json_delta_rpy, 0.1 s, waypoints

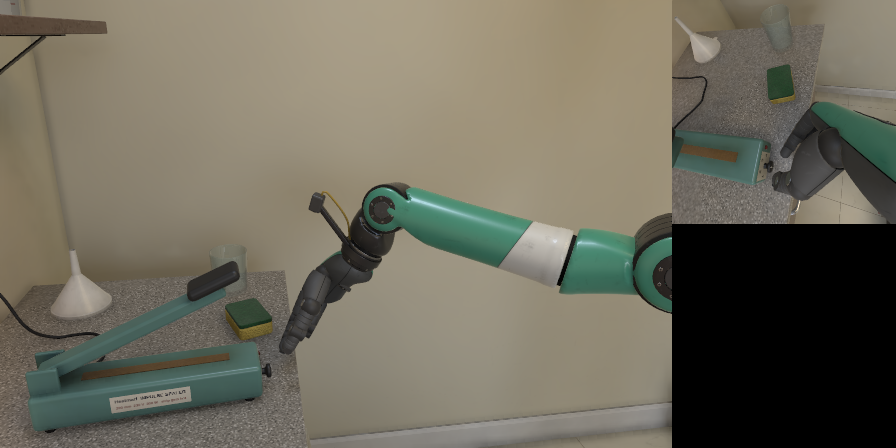R 750 -369 70, 56 47 -68, 6 -84 -53, 14, tips 21 34 153, 23 82 155, 9 55 89. Camera 782 375 530, -13 -93 -34, -99 14 0

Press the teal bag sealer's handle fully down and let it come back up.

{"arm": {"position": {"x": -7.7, "y": 3.5, "z": 12.3}, "rotation": {"roll": -7.5, "pitch": -3.0, "yaw": 0.2}, "grip": 0.11, "thumb": {"thumb_x": -0.1, "thumb_y": -0.2, "thumb_z": 0.0}, "index": {"index_x": 0.0, "index_y": -0.3, "index_z": 0.0}, "middle": {"middle_x": 0.0, "middle_y": 0.2, "middle_z": 1.4}}}
